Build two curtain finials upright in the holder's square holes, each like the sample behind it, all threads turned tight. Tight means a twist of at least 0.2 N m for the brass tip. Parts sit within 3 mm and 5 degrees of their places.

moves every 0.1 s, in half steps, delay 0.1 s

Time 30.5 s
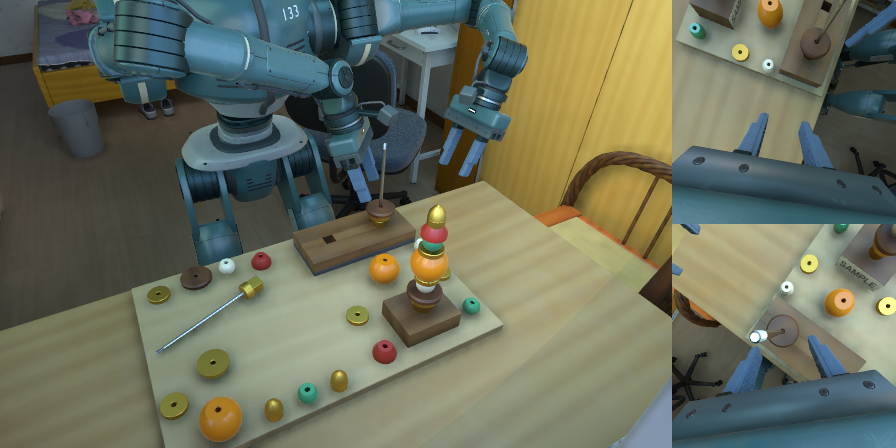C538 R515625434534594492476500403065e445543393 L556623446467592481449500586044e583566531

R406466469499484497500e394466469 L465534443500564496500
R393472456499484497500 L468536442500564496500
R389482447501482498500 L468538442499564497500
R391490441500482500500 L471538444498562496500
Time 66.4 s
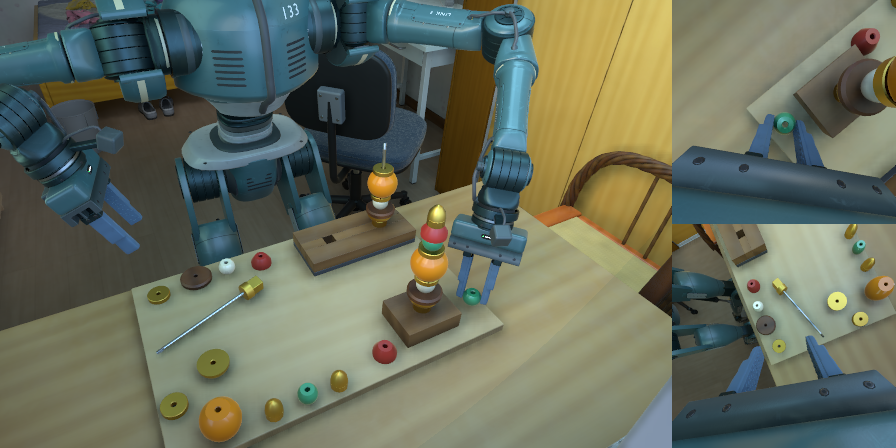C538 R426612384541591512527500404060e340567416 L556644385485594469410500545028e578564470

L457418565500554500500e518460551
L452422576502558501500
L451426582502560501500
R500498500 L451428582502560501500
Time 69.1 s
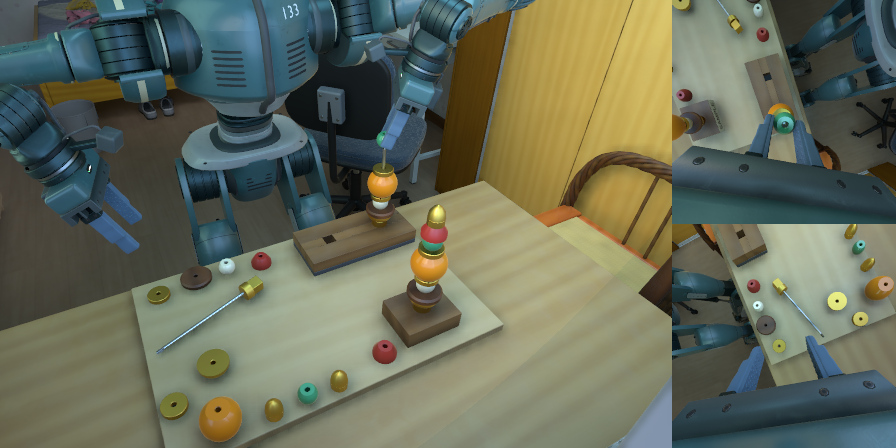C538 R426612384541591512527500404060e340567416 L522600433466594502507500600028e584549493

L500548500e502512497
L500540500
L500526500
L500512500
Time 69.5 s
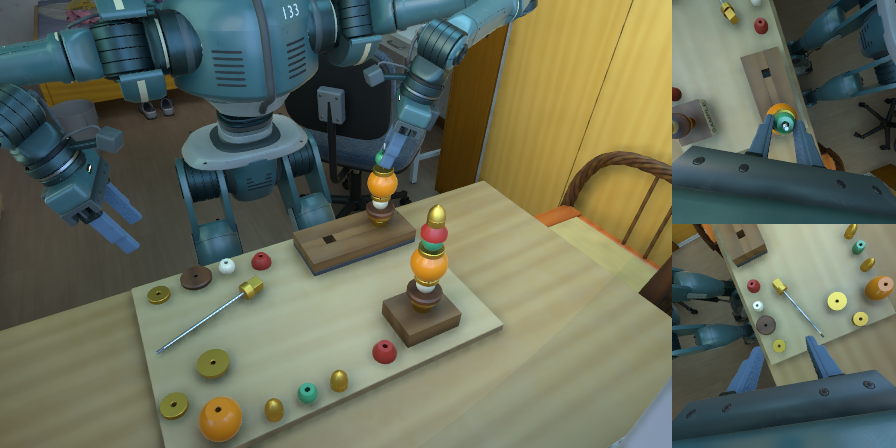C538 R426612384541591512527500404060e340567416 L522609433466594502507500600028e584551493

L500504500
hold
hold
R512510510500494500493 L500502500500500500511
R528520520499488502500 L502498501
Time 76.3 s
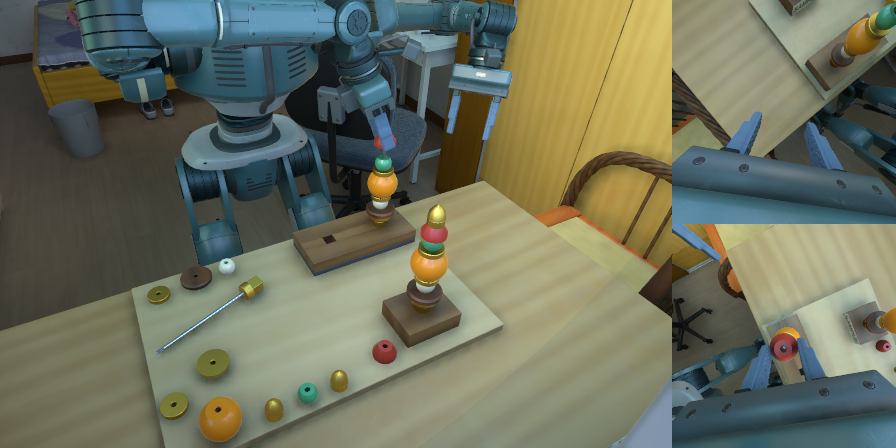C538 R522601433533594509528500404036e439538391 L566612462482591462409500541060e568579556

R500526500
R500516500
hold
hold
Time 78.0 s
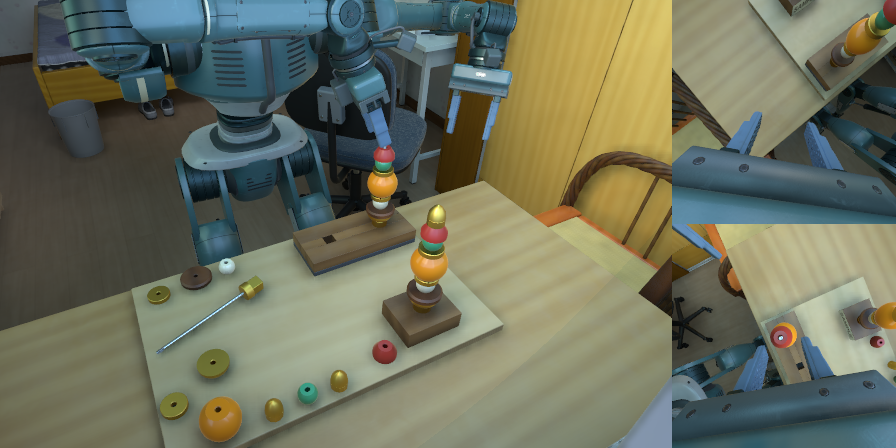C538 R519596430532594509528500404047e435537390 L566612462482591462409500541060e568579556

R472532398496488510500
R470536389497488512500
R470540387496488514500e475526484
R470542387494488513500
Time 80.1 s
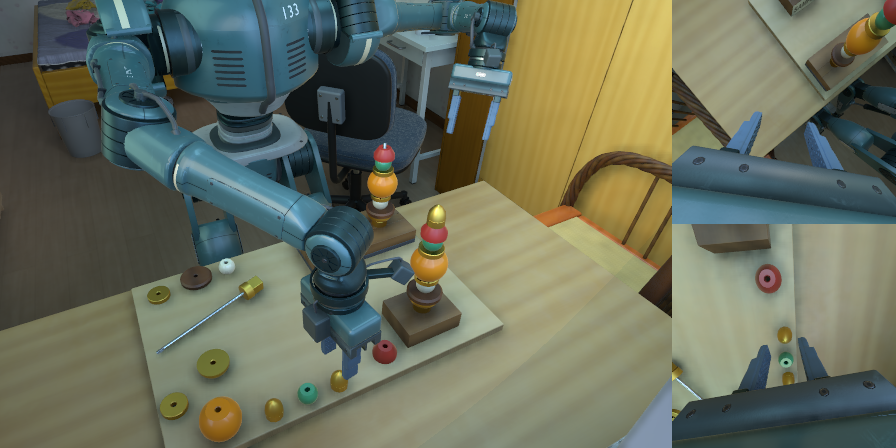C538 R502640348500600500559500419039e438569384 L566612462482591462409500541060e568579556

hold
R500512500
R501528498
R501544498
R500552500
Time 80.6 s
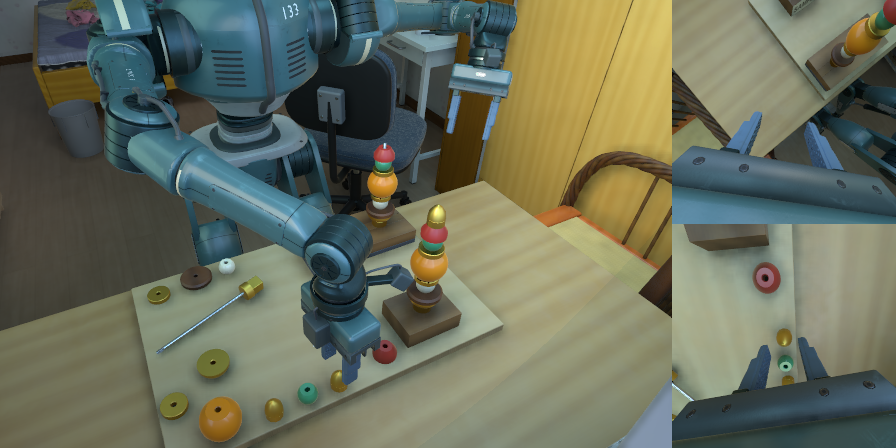C538 R502644347500600500559500419039e439571385 L566612462482591462409500541060e568579556

R500546500
R500532500500500500474
R500518500
hold
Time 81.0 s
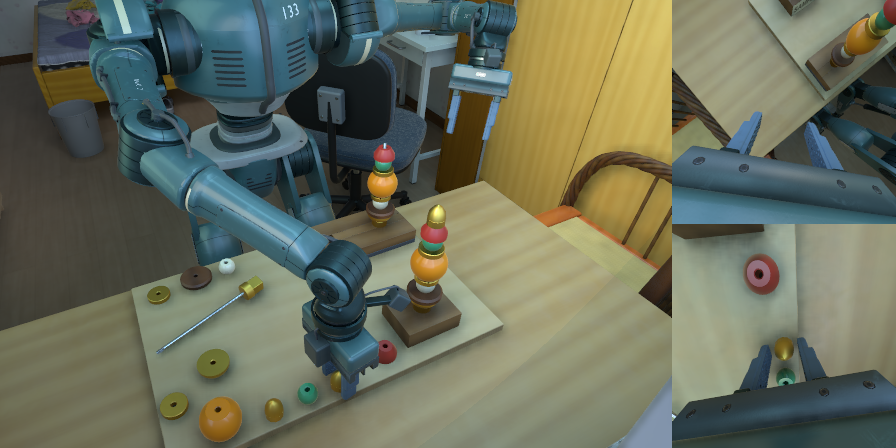C538 R502652347500600500559500419033e441577386 L566612462482591462409500541060e568579556

hold
hold
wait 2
R501482503
R503460511500498500500
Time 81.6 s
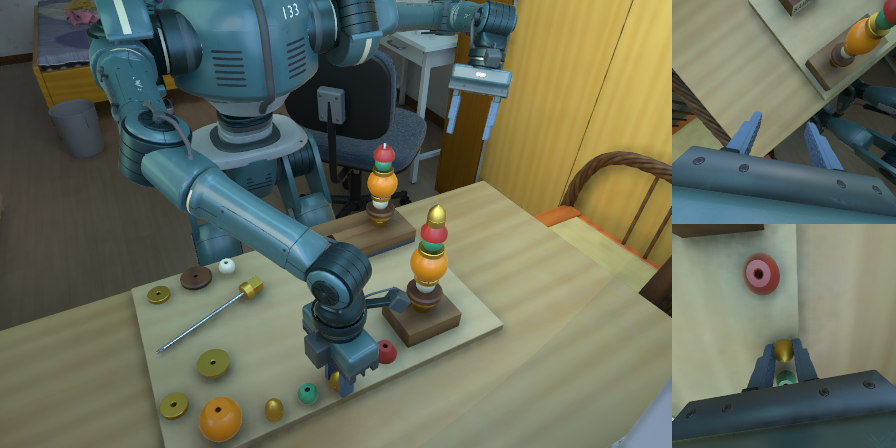C538 R502653348500600500559500419025e441577386 L566612462482591462409500541060e568579556

R507438535500484500500
R510426563500470500500
R515420585500456500500
R521422598502448501500e485438498
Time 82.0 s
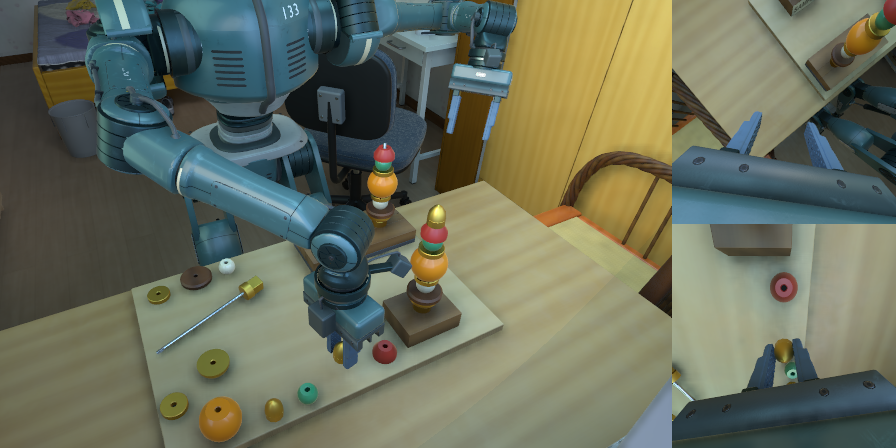C538 R503641355500600500567500426025e436569383 L566612462482591462409500541060e568579556

R523426606502446501500
R524430609502444501500
R525434610500444500500
R528438610500444500500
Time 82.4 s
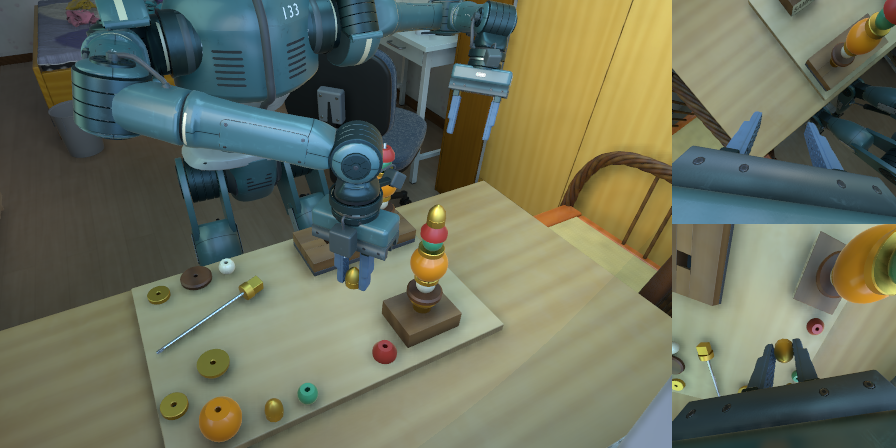C538 R508625376500600500591500457025e434557383 L566612462482591462409500541060e568579556

R531442612502444501500
R533444613502446501500
R536446612500446500500
R537448610500446500500
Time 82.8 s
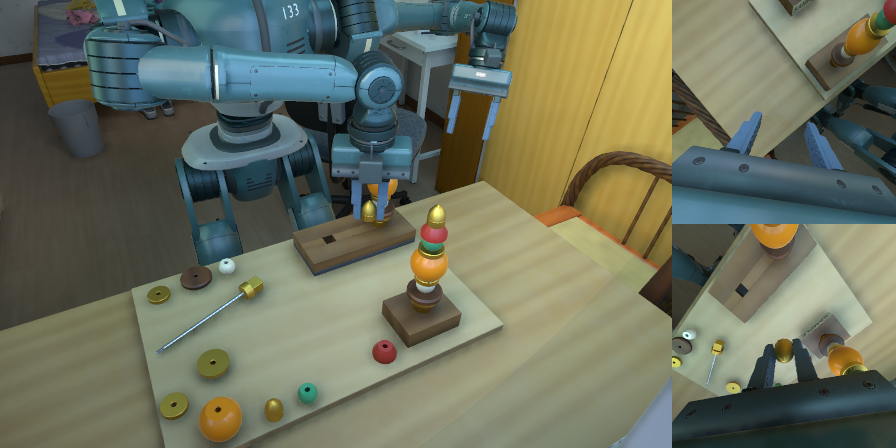C538 R514612400500600500600500497025e440550388 L566612462482591462409500541060e568579556

R535448607502448501500
R531450597502452501500
R523460573500466500500
R514472549500480500500
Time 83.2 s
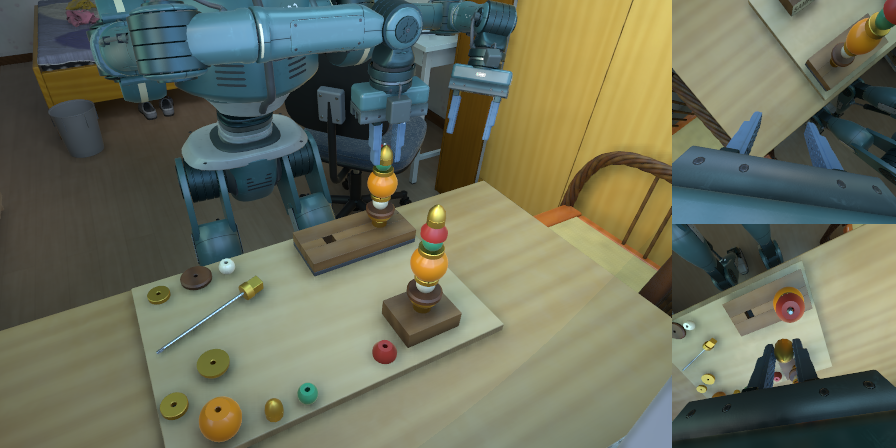C538 R522601423500600500594500535025e452545396 L566612462482591462409500541060e568579556

R507484523
hold
R500500500
hold
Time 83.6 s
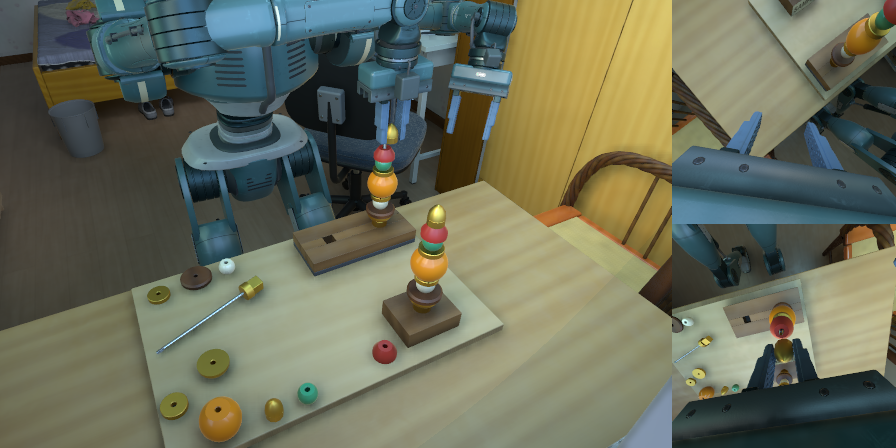C538 R524597429500600500590500544025e455543399 L566612462482591462409500541060e568579556

hold
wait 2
R495506508
R491510518
R491510518
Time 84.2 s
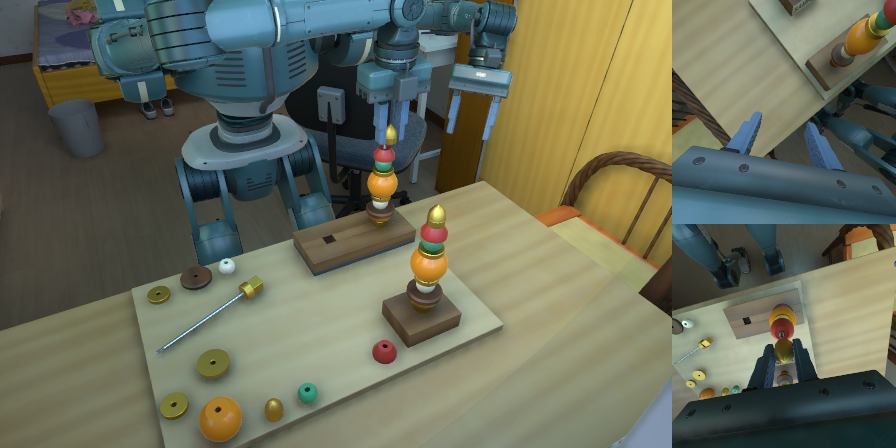C538 R523598431500600500590500543025e455543399 L566612462482591462409500541060e568579556

R494506513
R497508505
R499512502
R500512500
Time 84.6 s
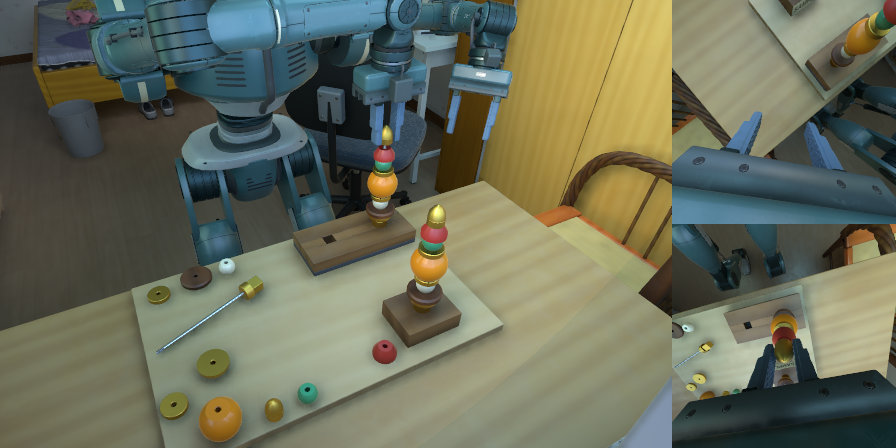C538 R522600433500600500590500543025e455544399 L566612462482591462409500541060e568579556

R500510500
R500506500
hold
hold
R500504500500542500500
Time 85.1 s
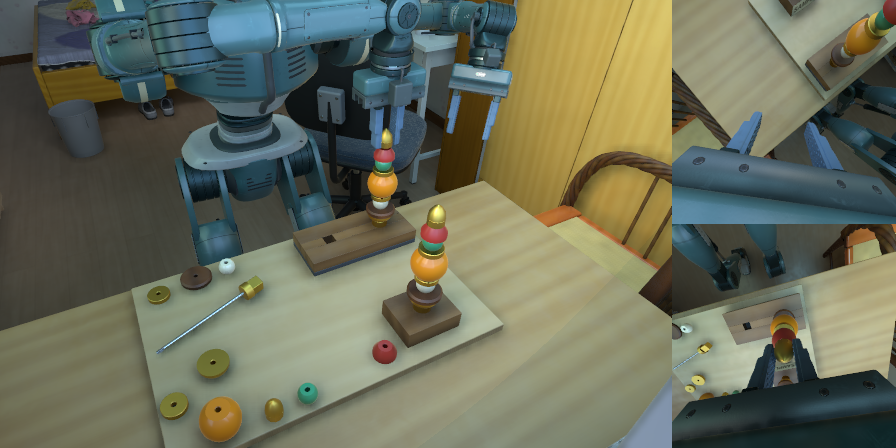C538 R522601433500600500590500543025e455545399 L566612462482591462409500541060e568579556

R500502500500586500500e497478508
R500502500500604500500
R500500500500606500500
R500500500500606500500
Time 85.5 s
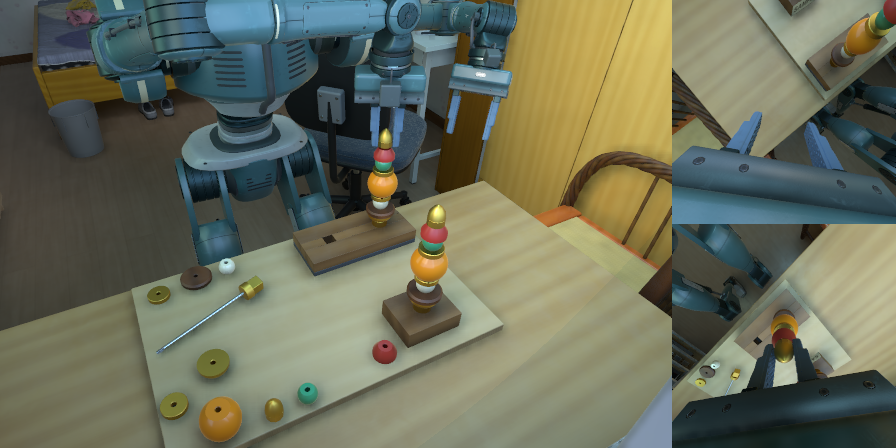C538 R522601433500600500599500486025e454541400 L566612462482591462409500541060e568579556

R500500500500606500500
R500500500500606500500
R500500500500606500500
R500500500500604500500e499470516
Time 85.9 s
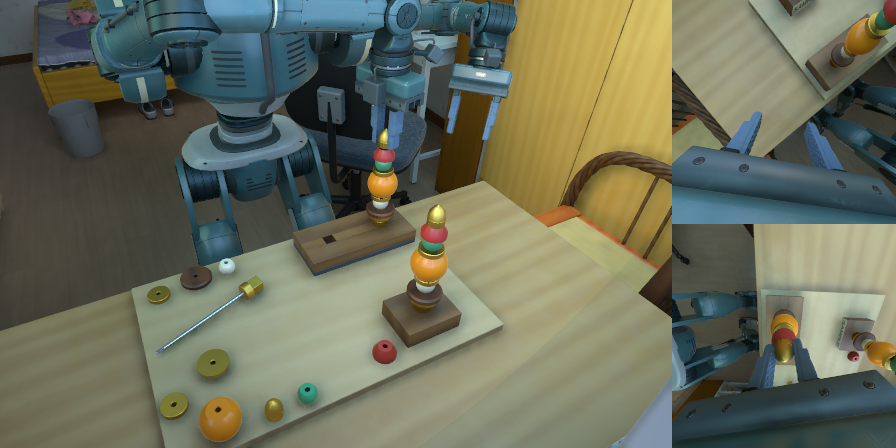C538 R522601433500600501560500420025e454537402 L566612462482591462409500541060e568579556

R500500500500604500500
R500500500500606500500
R500500500500606500500
R500500500500604500500
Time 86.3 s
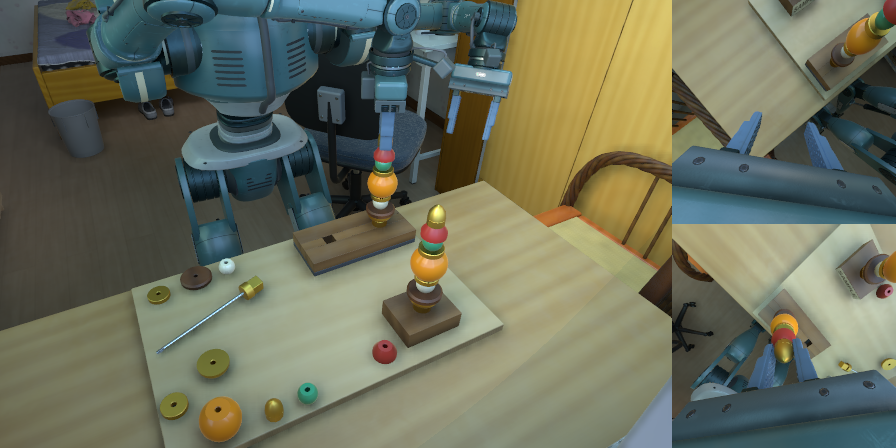C538 R522601433500600500487500401025e454531405 L566612462482591462409500541060e568579556

R499502502500604500500
R501502503500606500500
R502500501500606500500
R500502500500606500500e501468532
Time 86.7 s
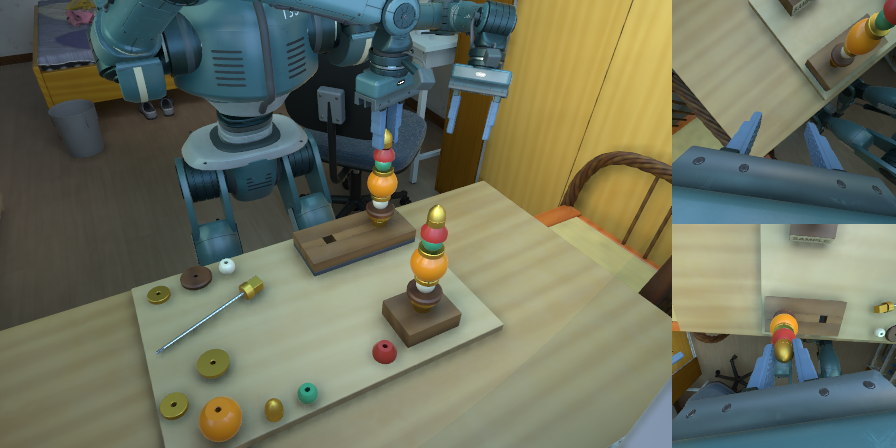C538 R522601433500600500421500438025e453526409 L566612462482591462409500541060e568579556

R500502500500604500500
R500502500500604500500
R500502500500606500500
R500502500500606500500e502482527
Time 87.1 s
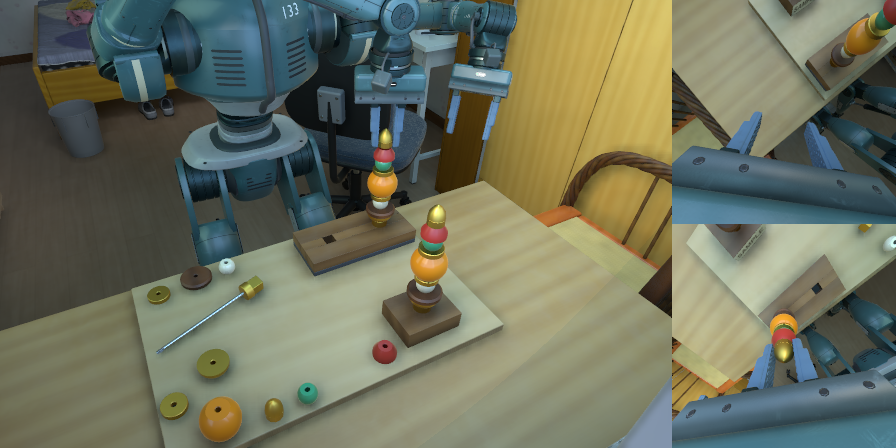C538 R522601433500600500401500511025e454519416 L566612462482591462409500541060e568578556

R502502501500590500510e502492515
R500500500500516500507
R500498500500436500500
R500498500500394500500
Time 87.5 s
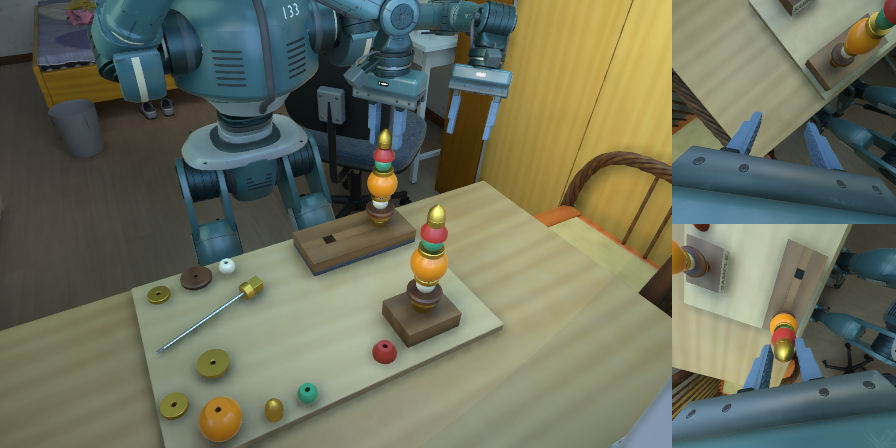C538 R522601433500600500410500544032e454517419 L566612462482591462409500541060e568579556

R501500498500388500500
R500500500500388500500
R500500500500388500500
R500500500500388500500
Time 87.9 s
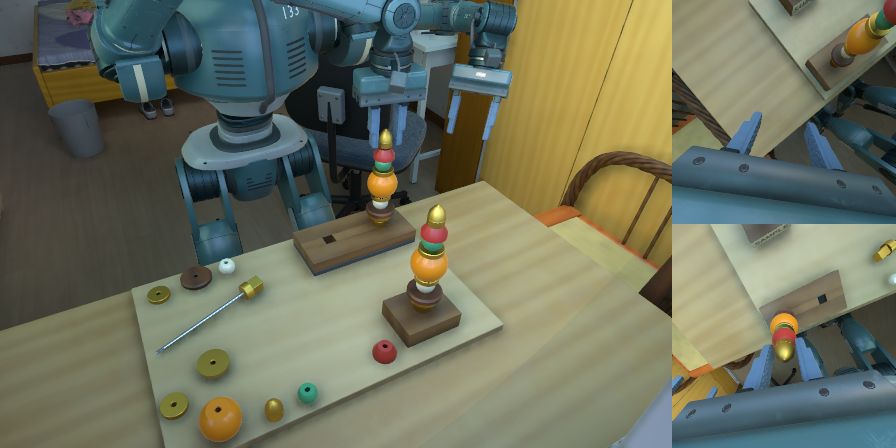C538 R522601433500600500407500464032e454523411 L566612462482591462409500541060e568579556

R500500500500388500500
R500500500500388500500
R500500500500388500500
R500500500500388500500
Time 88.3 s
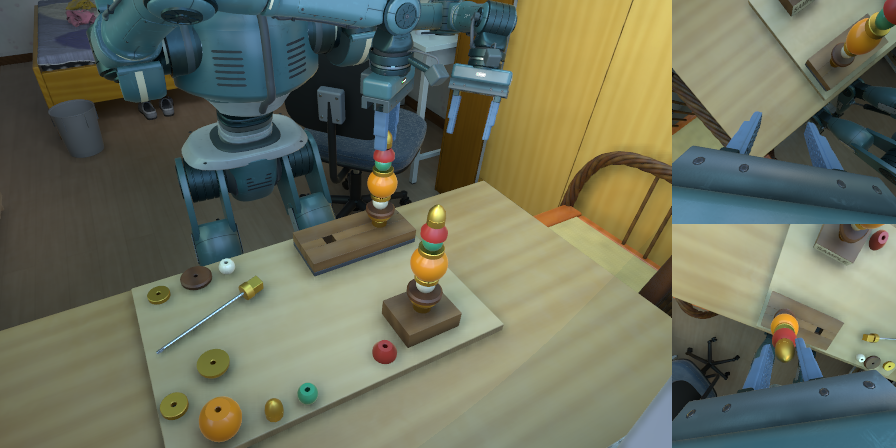C538 R522601433500600500464500407032e454530406 L566612462482591462409500541060e568579556

R500500500500386500500
R500502500500386500500e502522489
R500502500500388500500
R498500499500388500500
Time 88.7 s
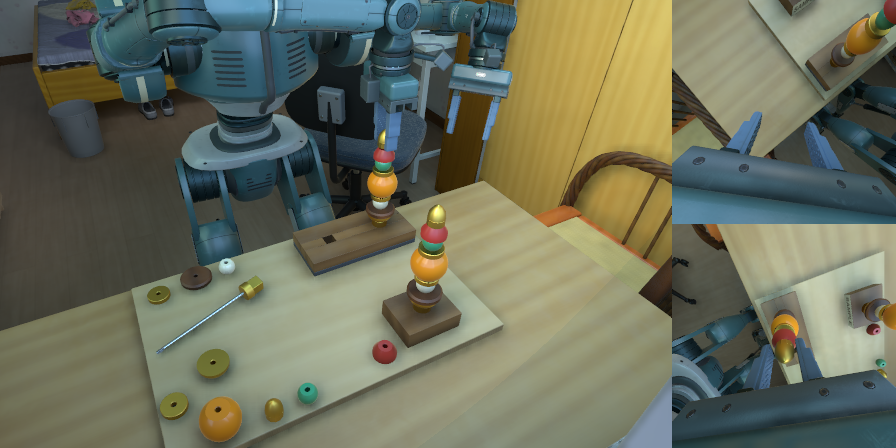C538 R522601433500600500545500411032e454536402 L566612462482591462409500541060e568579556

R500498500500388500500
R500500500500388500500
R500500500499388502500
R500500500500388500500
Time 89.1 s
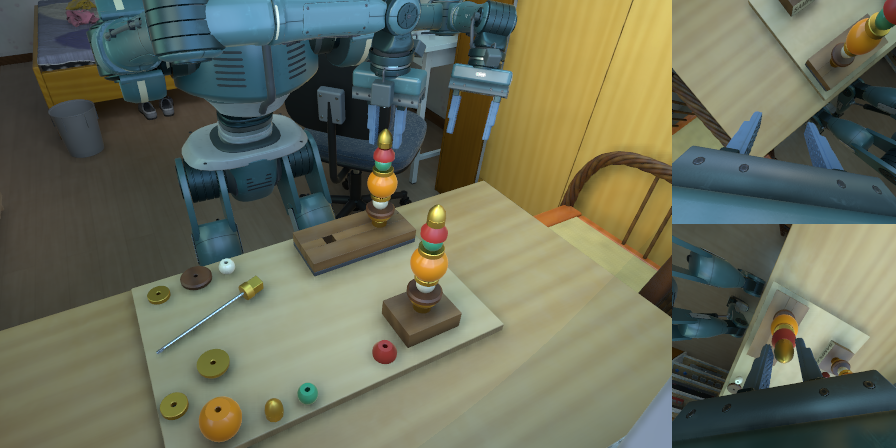C538 R522601433500600500596500472032e454541400 L566612462482591462409500541060e568579556

R500502500500388500500
R500500500500386500500
R500500500500386500500e502512497
R500500500500388500500
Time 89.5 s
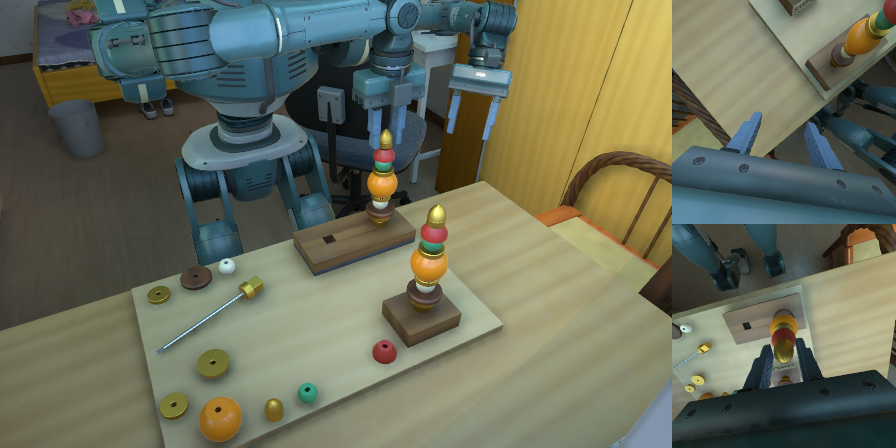C538 R522601433500600500585500553032e455546398 L566612462482591462409500541060e568579556

R498500499500388500500
R500500500499388502500
R500500500499388502500
R500500500500386500500
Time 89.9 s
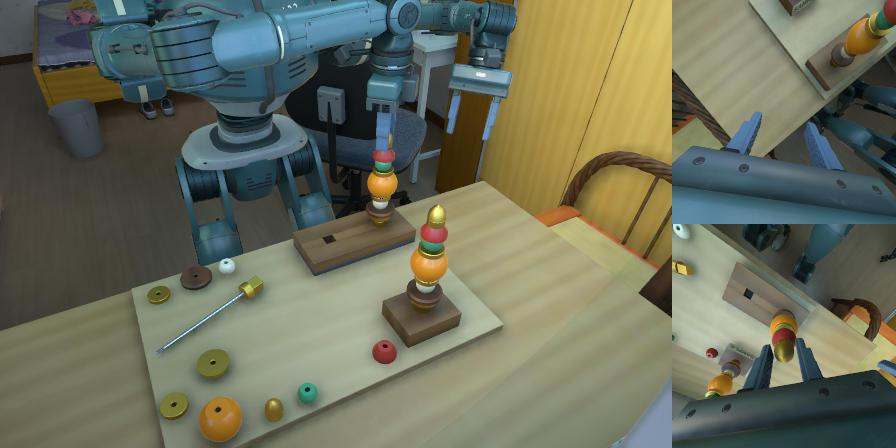C538 R522601433500600500519500598032e456549398 L566612462482591462409500541060e568579556

R500502500500394500500
R500500500500434500500
R500500500500476500500
R500500500
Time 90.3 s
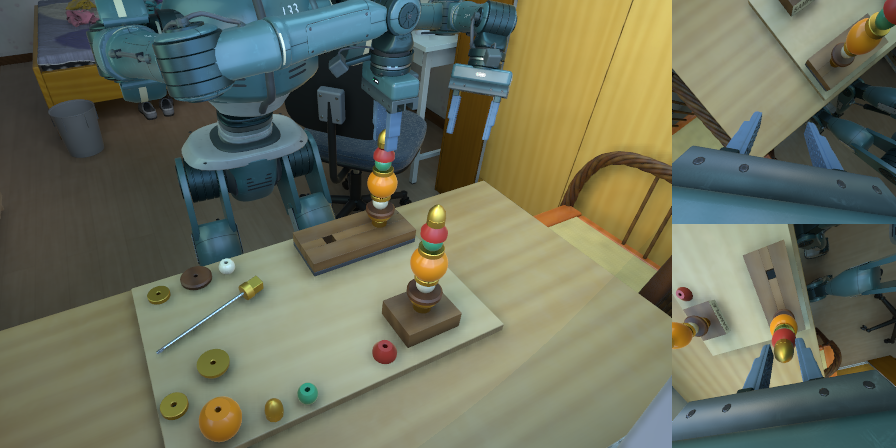C538 R522601433500600500459500591032e456552397 L566612462482591462409500541060e568579556

R500500500500500500500
hold
R500500500500508500468
R500500500500546500500
R500500500500588500500
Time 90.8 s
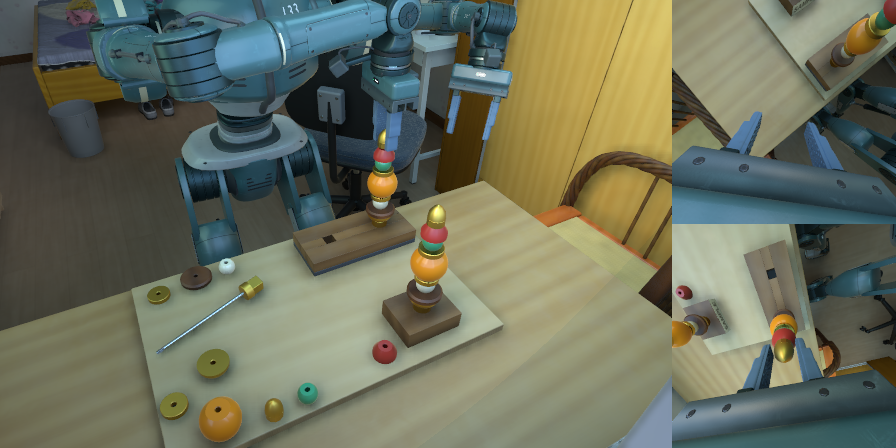C538 R522601433500600500461500592029e456552397 L566612462482591462409500541060e568579556

R500500500500608500500
R500500500500612500500e496482502
R500500500500614500500
R500500500500614500500
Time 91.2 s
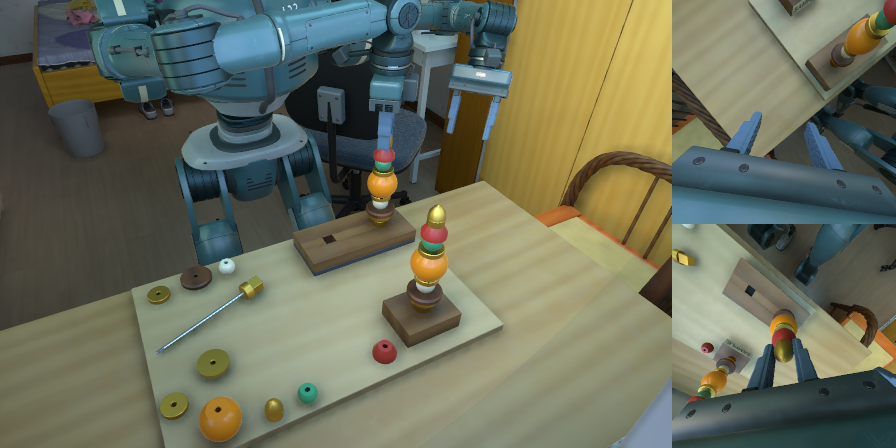C538 R522601433500600500531500595025e456549398 L566612462482591462409500541060e568579556

R500500500500612500500
R500500500500612500500
R500500500498614499500e496474507
R500500500498614499500
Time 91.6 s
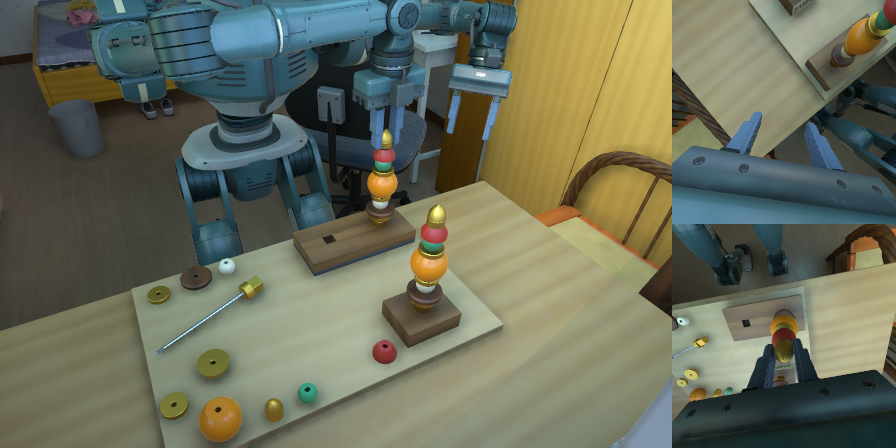C538 R522601433500600500591500541025e455546398 L566612462482591462409500541060e568579556

R500500500500612500500
R500500500501612498500
R500500500501612498500
R502500501500612500500
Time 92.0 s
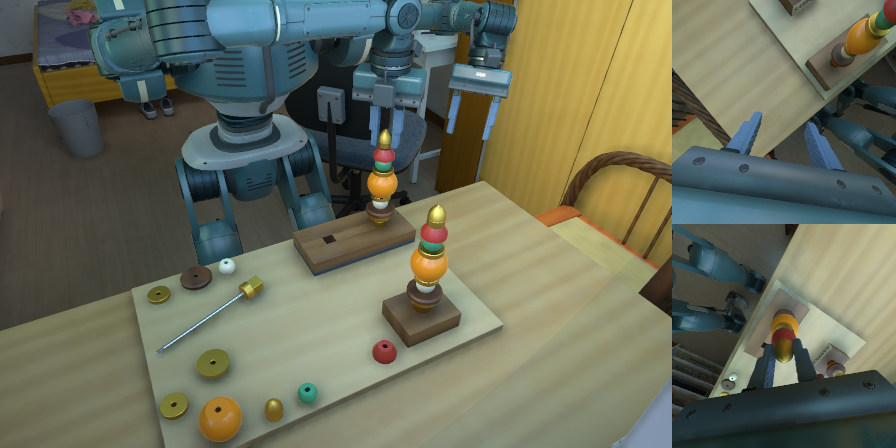C538 R522601433500600500592500460025e455541400 L566612462482591462409500541060e568579556

R502500501500614500500
R500500500498614499500e496470514
R500500500498612499500
R500500500500612500500
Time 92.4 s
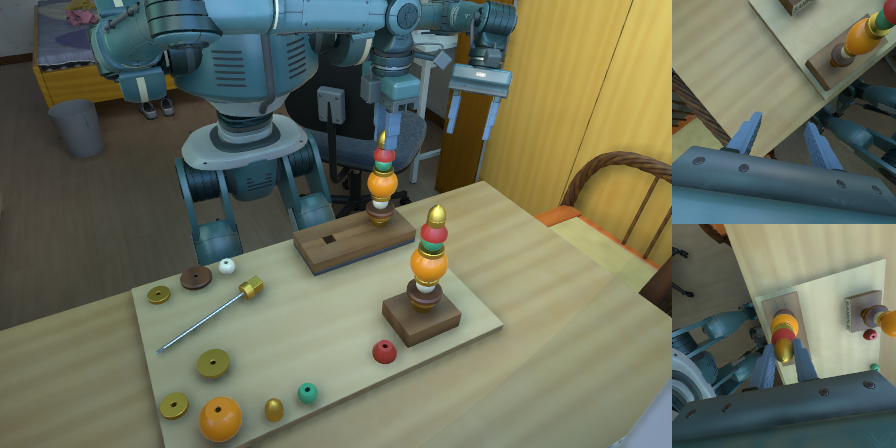C538 R522601433500600500532500405025e454536402 L566612462482591462409500541060e568579556

R500500500500612500500
R500500500500612500500
R502500501498612499500e500466523
R502500501498614499500
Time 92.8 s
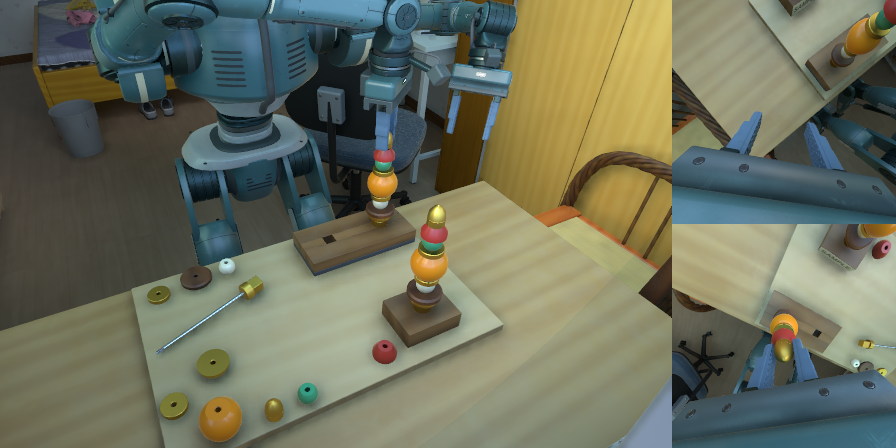C538 R522601433500600500452500412025e454531405 L566612462482591462409500541060e568579556

R500500500500614500500
R500500500500612500500
R500500500500612500500
R500500500500612500500
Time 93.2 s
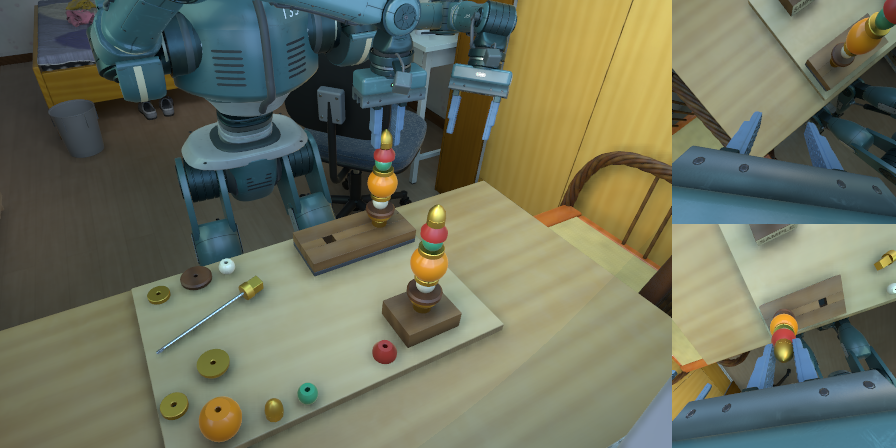C538 R522601433500600500403500476025e454524411 L566612462482591462409500541060e568578556

R500500500500612500500
R500500500500598500510e502472539
R500500500500520500507
R500500500498436499500
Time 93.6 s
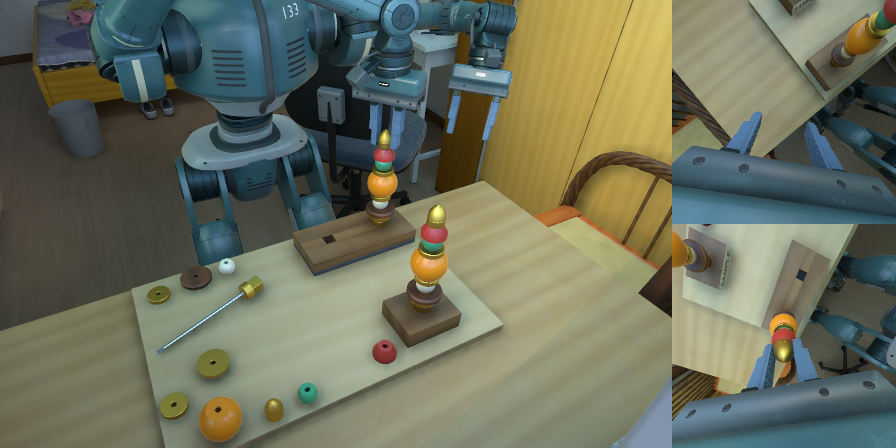C538 R522601433500600500415500552030e454518418 L566612462482591462409500541060e568579556

R500500500500396500500
R500500500500388500500
R500500500500388500500
R500500500500388500500
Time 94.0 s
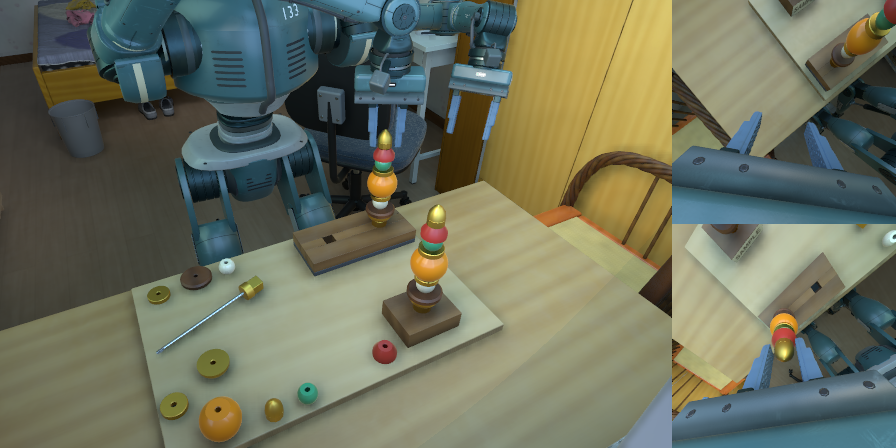C538 R522601433500600500400500494032e453523412 L566612462482591462409500541060e568579556

R500500500500388500500
R501500498500388500500
R500500500500386500500
R500500500500386500500
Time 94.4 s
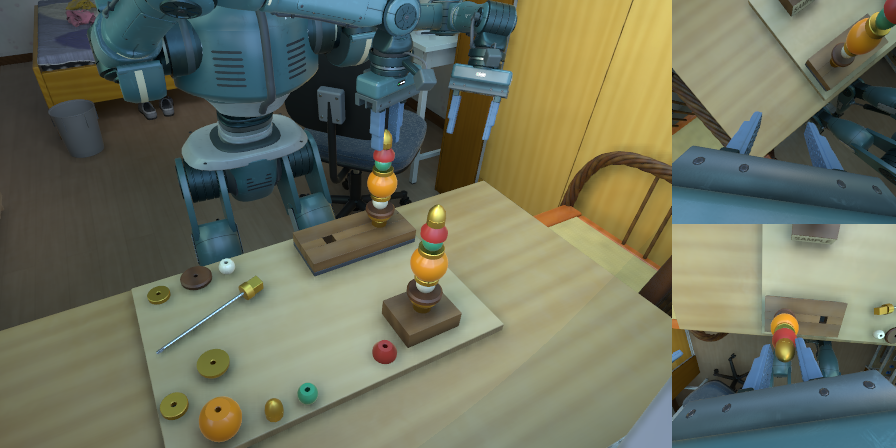C538 R522601433500600500437500422032e454530406 L566612462482591462409500541060e568579556

R500500500498388499500
R500500500498388499500
R498500499499388502500e502520489
R500500500499388502500
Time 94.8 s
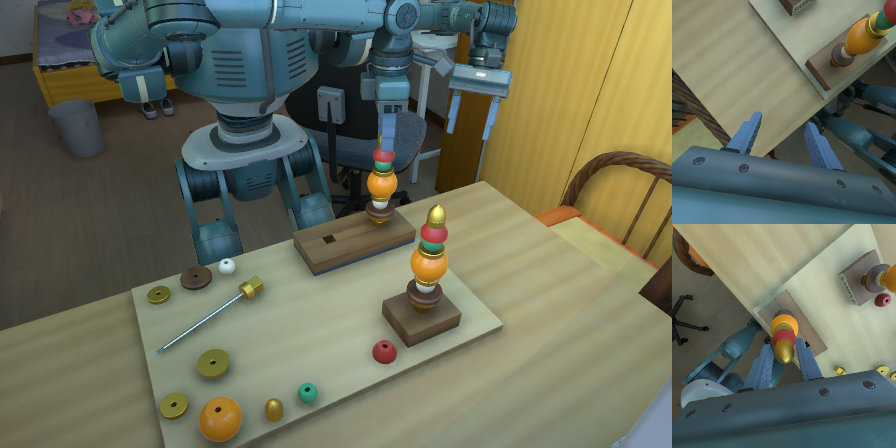C538 R522601433501600500515500401032e454536402 L566612462482591462409500541060e568579556

R500500500500388500500
R500502500502388501500
R501500498500388500500
R500500500500388500500
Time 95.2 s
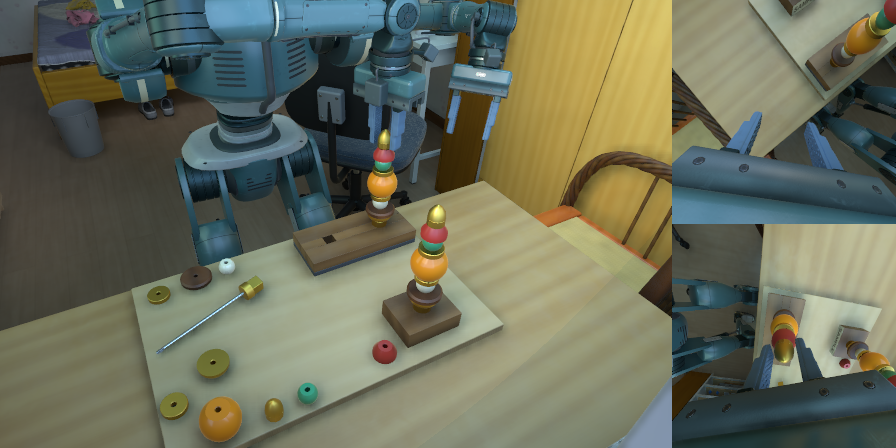C538 R522601433500600500583500444032e454541400 L566612462482591462409500541060e568579556

R499500502500386500500
R500500500500386500500
R500500500499388502500e504514498
R500500500499388502500
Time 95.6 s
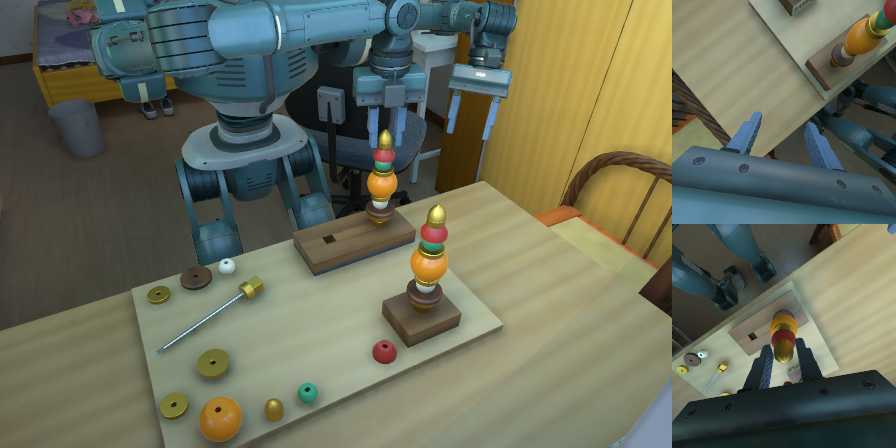C538 R522601433500600500597500524032e455546398 L566612462482591462409500541060e568579556

R500500500500388500500
R500502500500388500500
R500502500500388500500
R500500500499386502500
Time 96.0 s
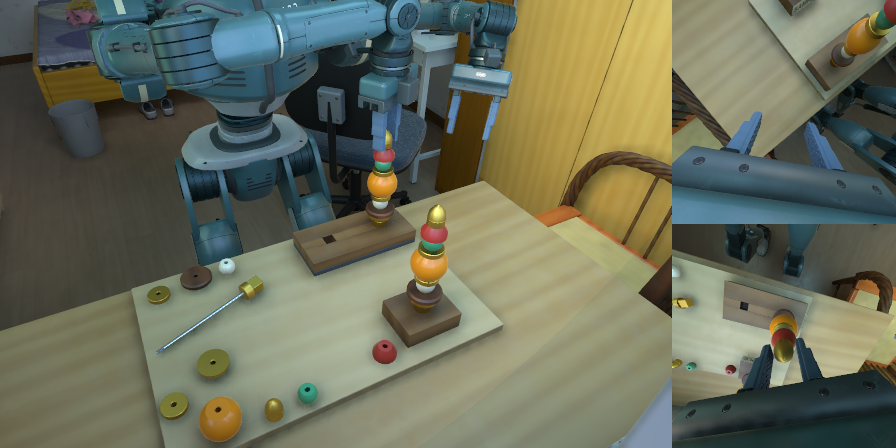C538 R522601433500600500548500588032e456549398 L566612462482591462409500541060e568578556

R500500500499386502500
R500500500500396500500
R500500500500434500500
R500500500500474500500
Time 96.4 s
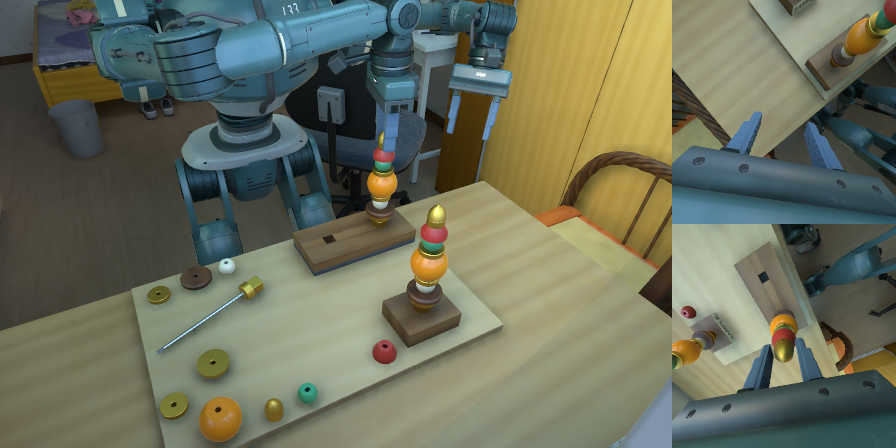C538 R522601433500600500469500595032e456552397 L566612462482591462409500541060e568578556

hold
R500500500
R500500500500510500468
R500500500500548500500
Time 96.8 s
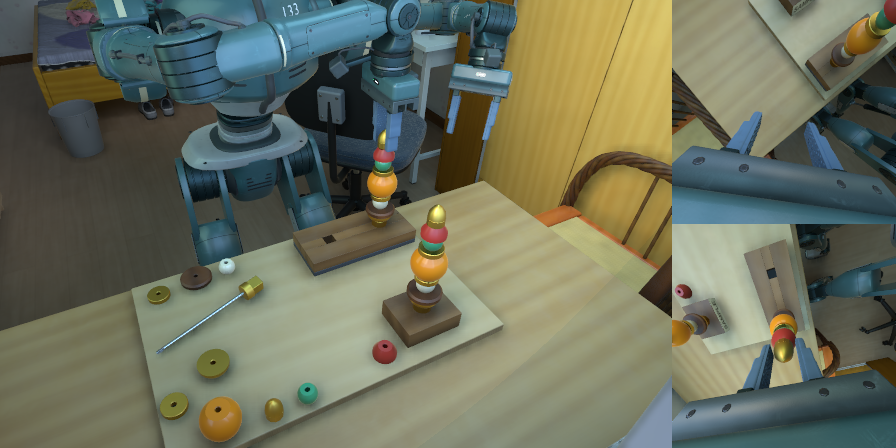C538 R522601433500600500459500591032e456553397 L566612462482591462409500541060e568578556

R500500500500588500500e496482502
R500500500500608500500
R500500500500612500500
R500500500500612500500
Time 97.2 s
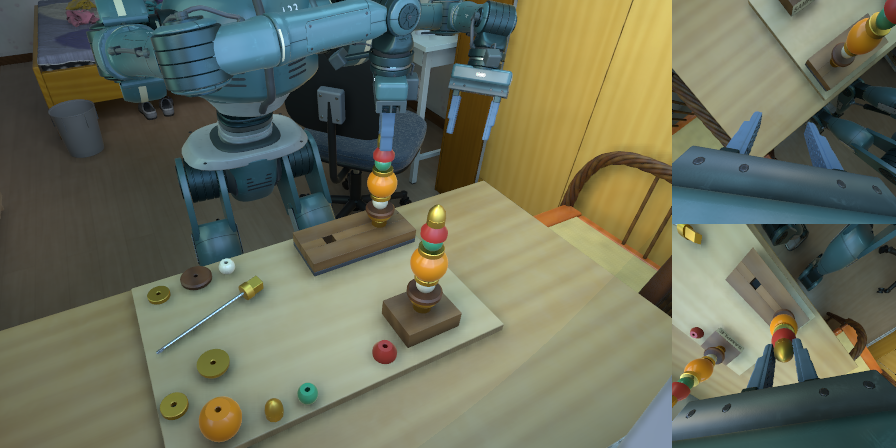C538 R522601433500600500511500599025e456550398 L566612462482591462409500541060e568579556

R500500500500612500500
R500500500500614500500
R500500500500614500500
R500500500500612500500
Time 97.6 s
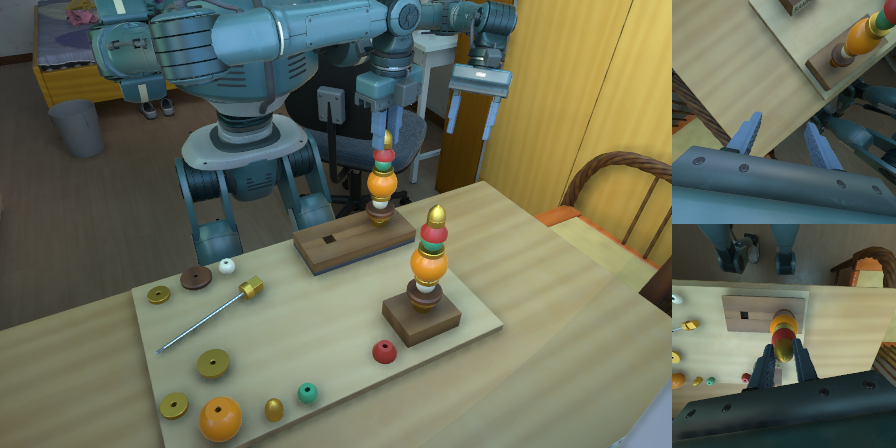C538 R522601433500600500581500559025e455547398 L566612462482591462409500541060e568579556

R500500500498612499500
R500500500498614499500
R500500500501614498500e496474507
R500500500501612498500
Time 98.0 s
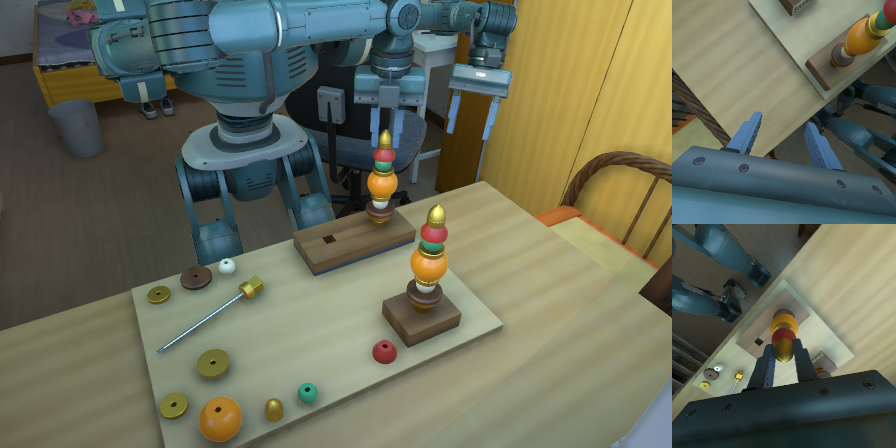C538 R522602433500600500598500480025e455544399 L566612462482591462409500541060e568579556

R500500500500612500500
R502500501498612499500
R502500501498612499500
R500500500500614500500
